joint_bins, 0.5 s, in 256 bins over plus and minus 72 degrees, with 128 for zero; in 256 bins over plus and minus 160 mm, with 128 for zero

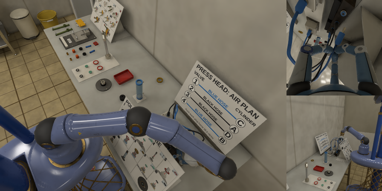R joints 35 67 -30 55 49 106 122, 463 -287 169, -3 70 -72, -99 6 11, 6, tips 0 -12 133, 9 6 133, -8 6 132. Torso joints 595. Base. Camera 155 -432 982, 36 47 -81, 80 -60 0

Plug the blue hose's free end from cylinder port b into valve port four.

128 135 131 131 130 122 124 0 128 128 128 128 128 128 128 128 128 128 128 128 128
